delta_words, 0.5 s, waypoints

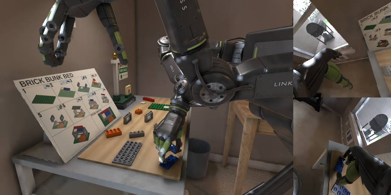R 78 319 443, 1 100 0, -65 0 -76, 37, tips 15 11 112, 15 82 113, 6 43 74, -10 40 65, -22 39 59. L -101 11 300, 0 100 0, 100 0 9, 96, tips 15 12 123, 21 -106 124, 4 -106 125, -13 -107 122, -28 -104 102. Base. Camera 348, 0 27 96, 100 0 0

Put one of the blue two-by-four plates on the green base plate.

R left 7 down 4 near 1 tipaway 0t501501499i500500500m500500500r500500500l501501500 L near 1 B500500500
